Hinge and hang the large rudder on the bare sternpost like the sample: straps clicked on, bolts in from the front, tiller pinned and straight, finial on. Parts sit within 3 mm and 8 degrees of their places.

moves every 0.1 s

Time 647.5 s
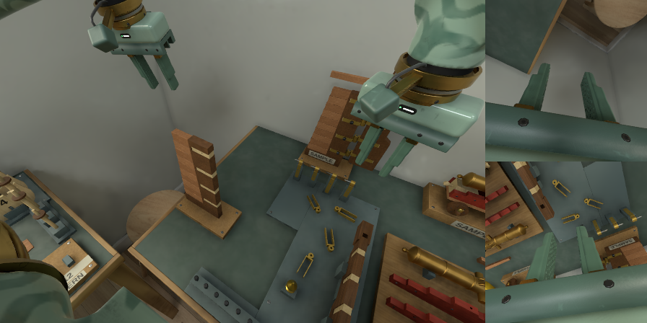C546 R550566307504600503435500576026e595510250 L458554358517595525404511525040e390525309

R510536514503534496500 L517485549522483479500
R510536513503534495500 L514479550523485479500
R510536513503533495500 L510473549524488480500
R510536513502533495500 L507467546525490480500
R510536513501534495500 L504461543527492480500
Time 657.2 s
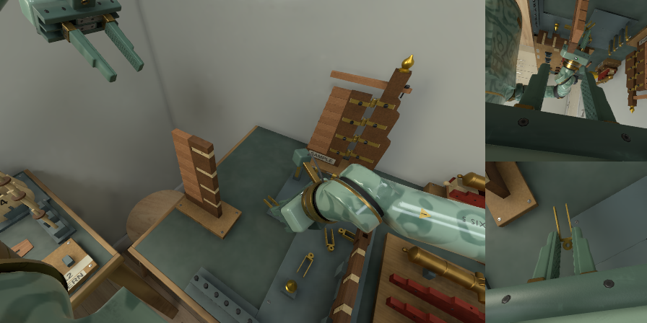C546 R516609313463583542575500566016e600560254 L452538332559571461555500584040e384541306

R450497483500477501500
R454498488500481501500
R462500495500487500500
R472501501500493500500
R482502504500497500500
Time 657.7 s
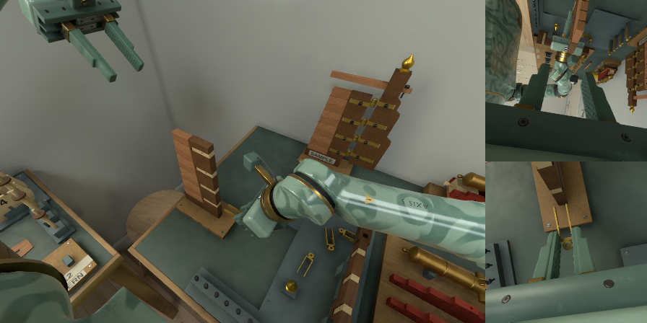C546 R496609310453583531556501583016e588561263 L452538332559571461555500584040e384541306

R490502504
R496501502
hold
R500499500
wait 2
R499500501
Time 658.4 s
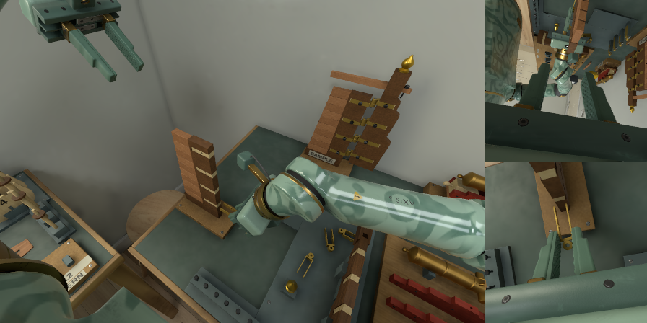C546 R494609311453583531555500583016e585561264 L452538332559571461555500584040e384541306

R497500502501500500500
R495500504
R494500505
R494500504
R494499503
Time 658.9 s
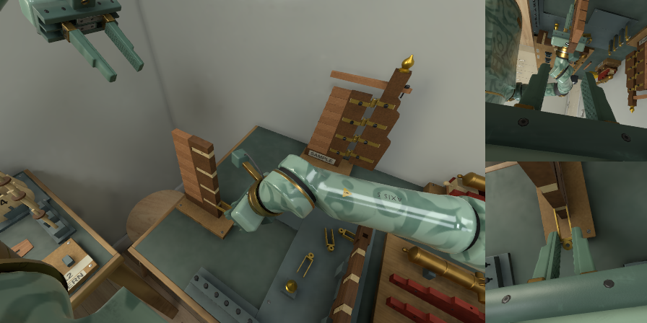C546 R492610313453583531555500583016e583561265 L452538332559571461555500584040e384541306

hold
hold
hold
R497499502
R493499504
R492499504
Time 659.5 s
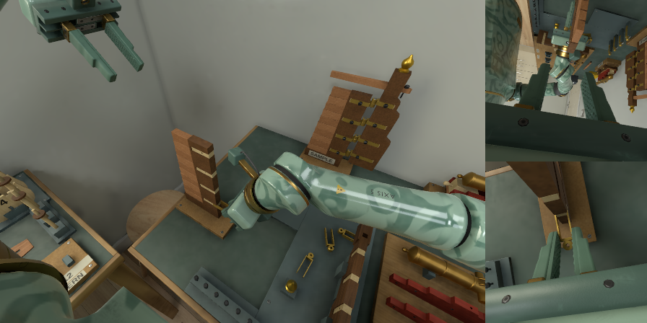C546 R490609315453583531555500583016e580561267 L452538332559571461555500584040e384541306

R495500503500500500510
R498500501500500500507
R499499500
hold
R500500499
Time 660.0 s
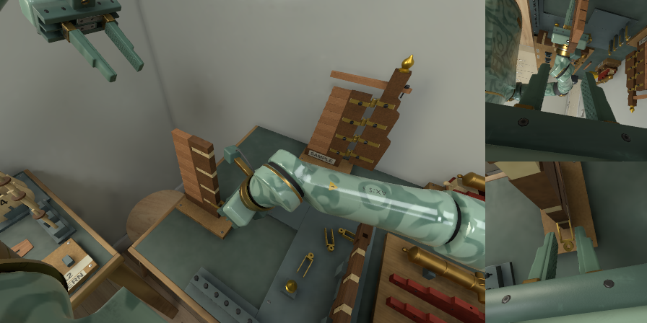C546 R488609316453583531555500583023e579561267 L452538332559571461555500584040e384541306

R504503498501500501500
R507506496502500503500
R508507494502500504500
R508507494501500503500
R505504496501500502500
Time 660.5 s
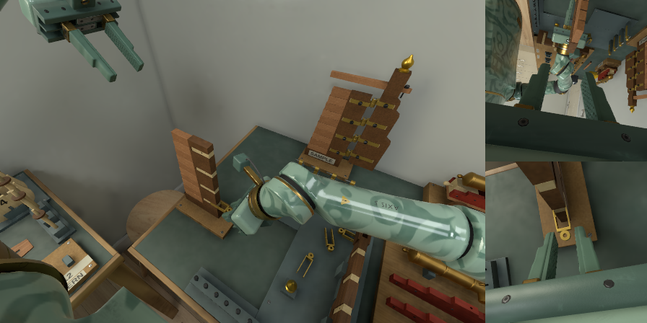C546 R491612314450580533555500583023e584565264 L452538332559571461555500584040e384541306

hold
hold
R500500500500500500477
hold
hold
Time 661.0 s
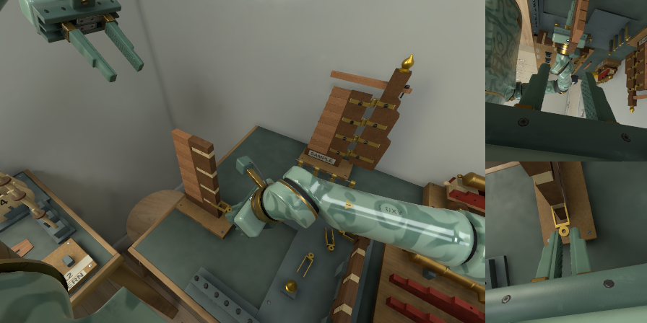C546 R492613313449579533555500583011e584566263 L452538332559571461555500584040e384541306

hold
R499499500
R494499503
R488499507
R484499509
R484499510
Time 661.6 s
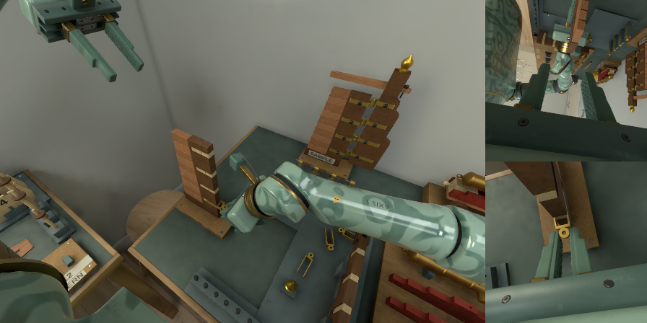C546 R489613315449580533555501583011e580566265 L452538332559571461555500584040e384541307

R489499507
R492499506
hold
hold
R497499502
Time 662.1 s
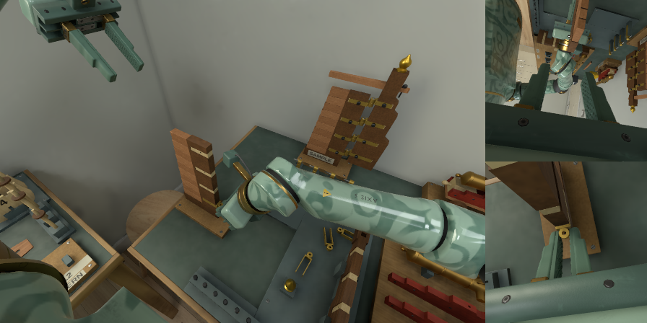C546 R486613317450580532555501583011e577565267 L452538332559571461555500584040e383541307

R501499500
R502499499
R502499499
hold
hold
